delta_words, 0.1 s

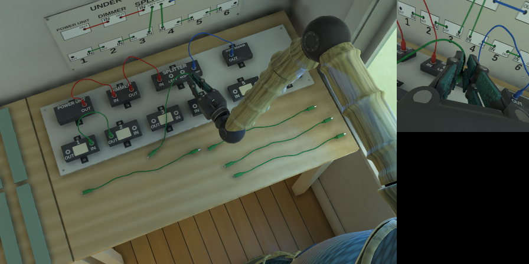R -12 1458 738, -55 11 83, 83 -3 55, 11. Camera 1571, 0 94 35, 100 0 0

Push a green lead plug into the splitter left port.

R left 46 down 7 away 25 tipaway 1 cw 1 tipleft 2 close 11
